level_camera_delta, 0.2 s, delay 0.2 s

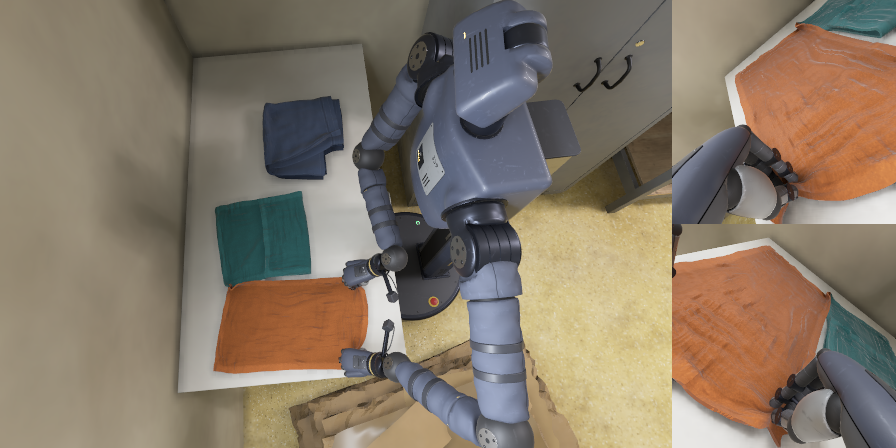R 35 1207 215, -1 100 -8, -99 -2 -11, 0, tips 14 39 124, 22 51 126, 3 50 125, -13 46 122, -28 49 109. L 24 1208 7, -2 100 7, 100 3 -3, 0, tips 15 -39 125, 22 -53 126, 2 -51 124, -12 -47 122, -28 -49 110. Base. Camera 2025, -2 94 33, 100 2 0

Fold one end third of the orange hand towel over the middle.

R497487501501500499500t508544474i496474486m503486493r500501500l500500500 L498487498500500499500t507456473i496526487m503511494r500499500l500499500 B500500500
